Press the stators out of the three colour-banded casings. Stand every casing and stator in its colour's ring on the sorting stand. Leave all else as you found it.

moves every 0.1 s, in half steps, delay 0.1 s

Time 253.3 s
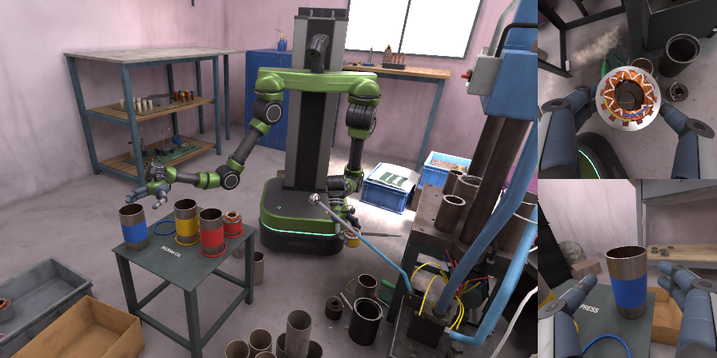C526 R391644486483505402401500517084t500449646i512549647m488550647e452665589 L594697522552581472432520430061t500540645i512463647m488461646e615682619

L332440503497544507500
L331442502496542505500
L331442502496542505500
L328442501494540506500
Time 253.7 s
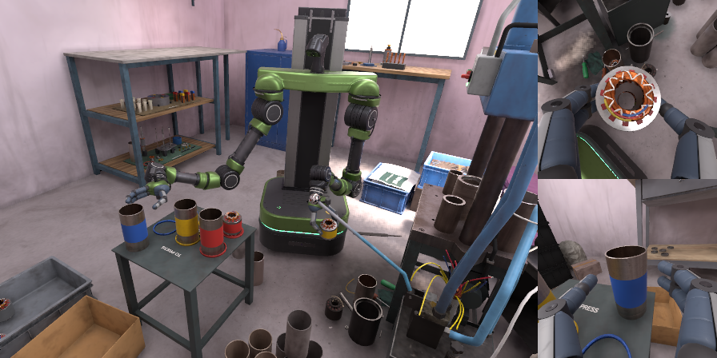C526 R391644486483505402401500517084t500449646i512549647m488550647e452665589 L565687523541581459415517451061t500540645i512463647m488461646e609683608

L330440503495540508500
L331438502494538509500
R501496502 L334436502493538507500
L335434504493536507500
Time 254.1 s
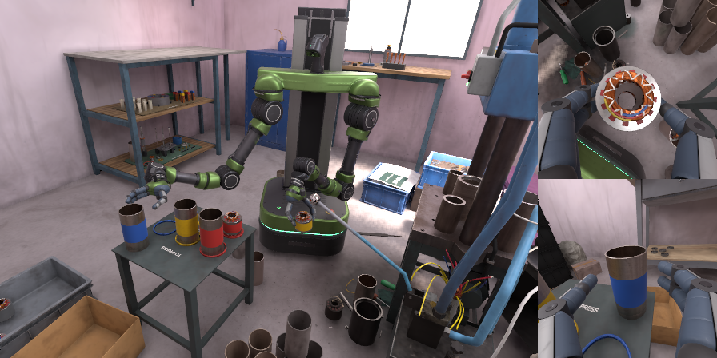C526 R391644486483505402401500517084t500449646i512549647m488550647e452665589 L537679523528581449406514470061t500540645i512462647m488461646e595681598

L335432504493536507500
L335430504493536507500
L337430503494536509500
L337428500493534507500
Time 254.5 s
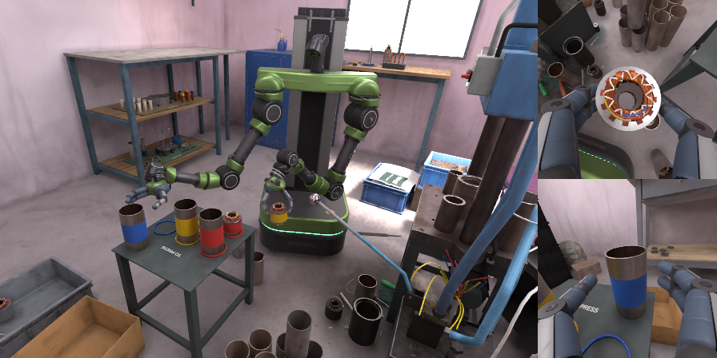C526 R391644486483505402401500517084t500449646i512549647m488550647e452665589 L511670524515580442401510489061t500540645i512462647m488461646e579676591

L340428496494534509500
L340426494493534507500
L341430486495534508500
L340434478495534508500
